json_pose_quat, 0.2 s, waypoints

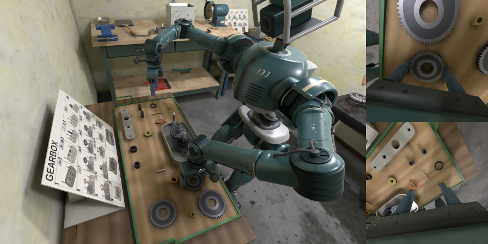R 443 -268 170, 0 0 -100, -42 -91 0, 66. L 411 189 26, 0 0 -100, 100 9 0, 83. Base. Camera 622 505 676, -31 -67 -68, -93 36 7
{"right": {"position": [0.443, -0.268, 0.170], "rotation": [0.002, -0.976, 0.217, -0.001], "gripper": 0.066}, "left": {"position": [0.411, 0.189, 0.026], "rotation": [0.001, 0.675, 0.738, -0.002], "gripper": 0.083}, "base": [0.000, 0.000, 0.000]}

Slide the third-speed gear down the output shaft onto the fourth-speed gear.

{"left": {"position": [0.411, 0.189, 0.044], "gripper": 0.073}}
